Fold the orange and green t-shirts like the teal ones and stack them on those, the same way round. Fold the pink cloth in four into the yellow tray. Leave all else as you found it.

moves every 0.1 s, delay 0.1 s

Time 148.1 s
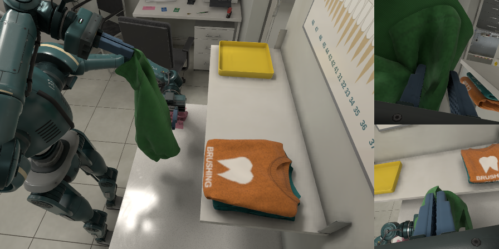C551 R471576365588547503503500400003e424578293 L486654368494514401600500494027e435660473

hold
hold
hold
hold
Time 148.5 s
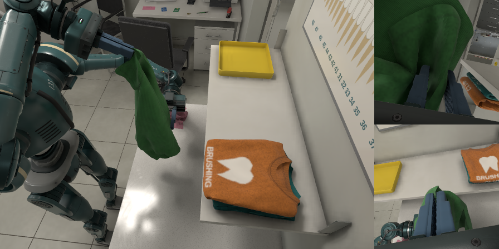C551 R471576365588547503503500400003e424578293 L486654368494514401600500494021e435660473

hold
hold
hold
hold
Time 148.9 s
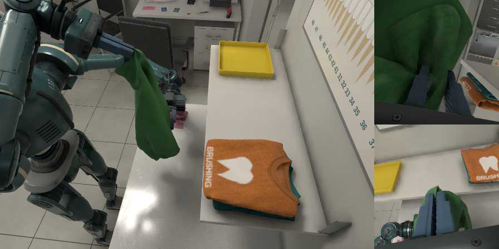C551 R471576365588547503503500400003e424578293 L486654368494514401600500494021e435660473

hold
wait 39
L500500500500500500490
hold
hold
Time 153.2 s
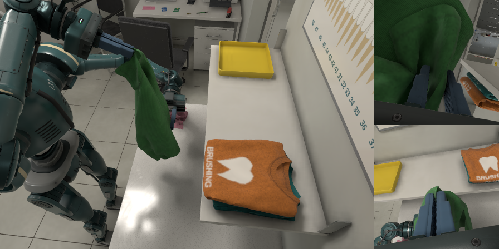C551 R471576365588547503503500400003e424578293 L486654368494514401600500494016e435660473

L500500500500500500497
hold
L500500500500500500504
L500500500500500500495
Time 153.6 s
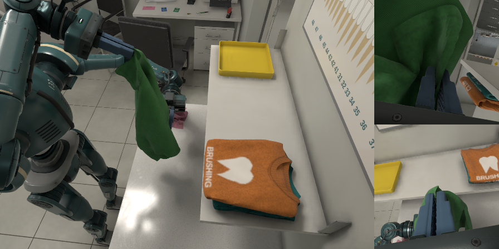C551 R471576365588547503503500400003e424578293 L486654368495514401600500494007e435660473

L500500500500500500495
hold
hold
hold
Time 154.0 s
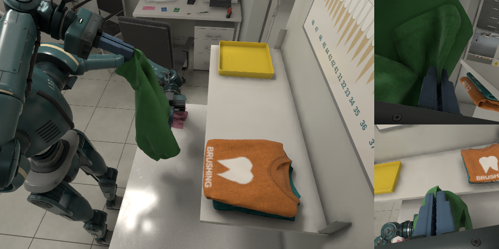C551 R471576365588547503503500400003e424578293 L486654368495514401600500494003e435660473

hold
hold
hold
hold
